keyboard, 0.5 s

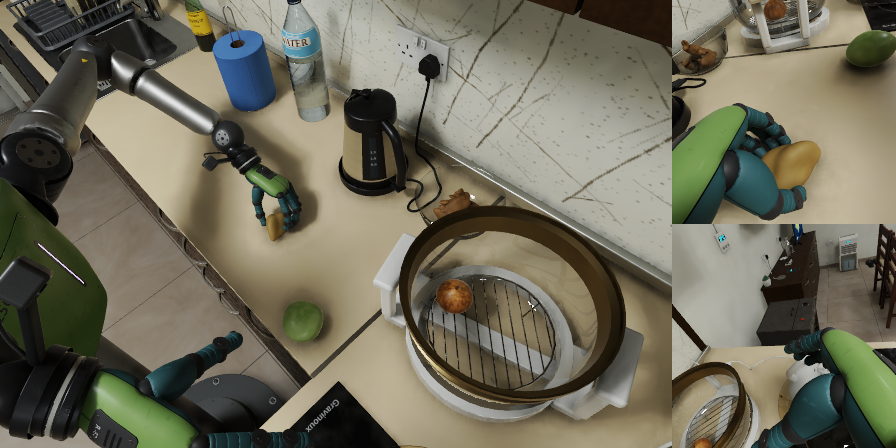R -109 392 114, 63 62 46, 59 0 -80, 96, tips 15 -12 123, 21 106 124, 4 106 125, -13 107 122, -28 104 102. L -231 801 618, -5 90 -43, -94 11 32, 48, tips 15 -17 124, 21 -78 125, 4 -83 125, -12 -77 121, -28 -78 109. Camera 815, -9 80 60, 99 11 0

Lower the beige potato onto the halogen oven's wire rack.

L> d8 r25 s4 x19 thumb 0 -4 -1 index -1 5 -1 middle 0 4 0 ring 0 2 0 little 0 3 0
